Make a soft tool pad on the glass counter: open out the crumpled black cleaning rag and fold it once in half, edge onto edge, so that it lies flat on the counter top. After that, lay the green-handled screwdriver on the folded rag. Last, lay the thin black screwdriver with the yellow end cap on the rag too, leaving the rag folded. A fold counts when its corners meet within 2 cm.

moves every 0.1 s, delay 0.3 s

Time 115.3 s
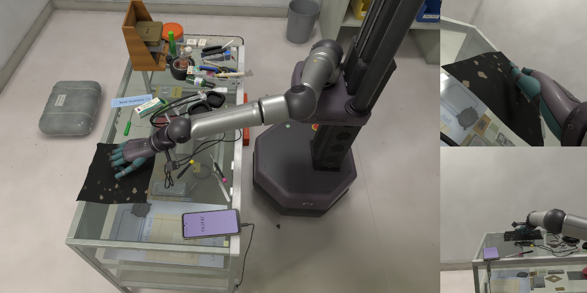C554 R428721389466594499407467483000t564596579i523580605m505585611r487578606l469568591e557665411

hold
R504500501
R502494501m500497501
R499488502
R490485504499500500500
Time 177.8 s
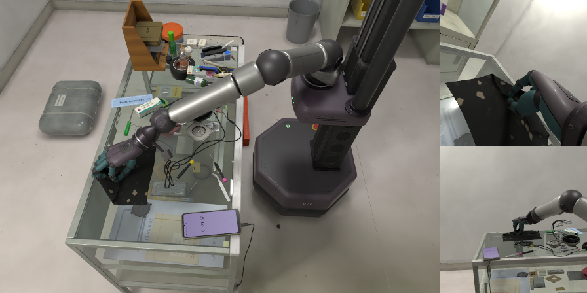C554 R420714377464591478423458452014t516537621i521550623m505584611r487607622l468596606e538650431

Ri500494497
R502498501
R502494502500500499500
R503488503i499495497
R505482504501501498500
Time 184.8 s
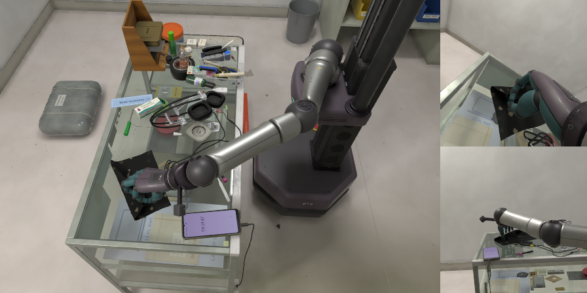C554 R445709358467594499407468518014t514533622i520540611m505584611r487607622l468596606e560676407

R511489523489518504500
R513490526488517505500
R513491527488517506500
R513492527488516506500
R512494524489515506500
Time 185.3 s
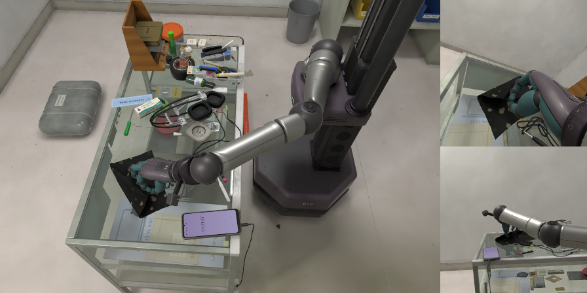C554 R448706365463593496417469546014t514533622i520540610m505584611r487607622l468596606e566676405

R509495518
R506497510496506502500
hold
hold
hold
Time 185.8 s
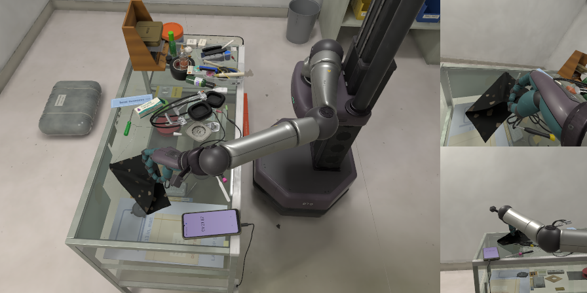C554 R451703373456589491428471563014t514533622i520540610m505584611r487607622l468596606e574678402

hold
hold
R501493493500501501500
R502488485
R503485476499501501500
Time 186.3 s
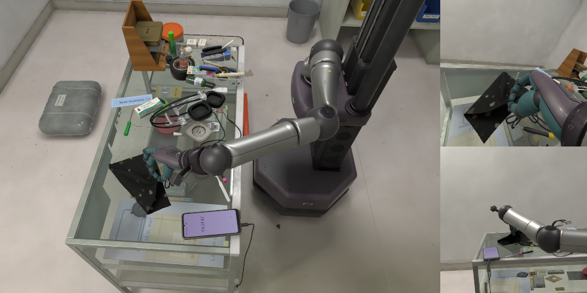C554 R451703373456589491429471564014t514533622i520540610m505584611r487607622l468596606e574678402

R504487472498501501500
R505493470498501501500
R506500470
R507509474
R508516480
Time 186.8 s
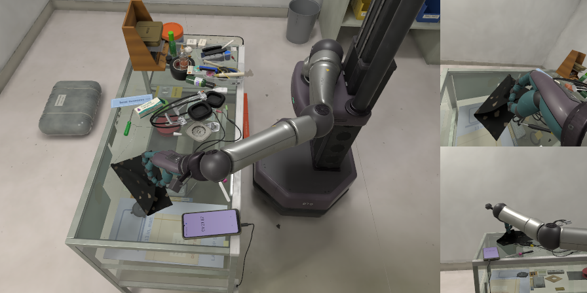C554 R452700365455589491430471565014t514533622i520540610m505584611r487607622l468596606e569676404

R508521486500500500500
R507523491
R506517495
hold
hold
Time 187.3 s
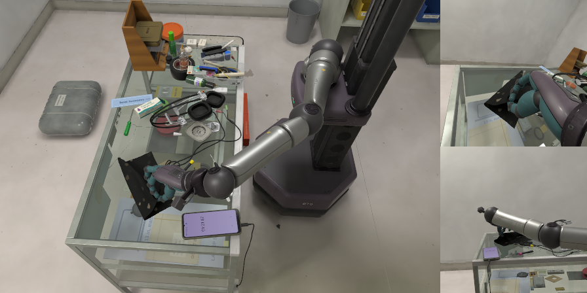C554 R454706357454588491430471566014t514533622i520540610m505584611r487607622l468596606e563678406

hold
R501500501
hold
hold
hold
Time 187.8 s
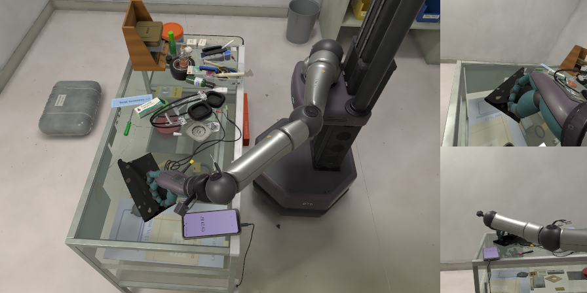C554 R455708356454588490430471566014t514533622i520540610m505584611r487607622l468596606e564680406

R505503499500501500500
R510508498499502501500
R514512496498503501500
R515512496498503502500
R511508498
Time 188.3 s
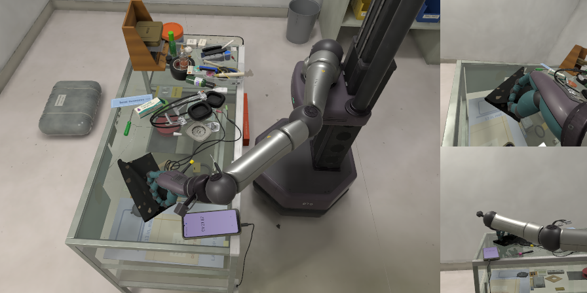C554 R456709355454588491431471566014t514533622i520540610m505584611r487607622l468596606e564680406

hold
hold
R502500501
hold
hold
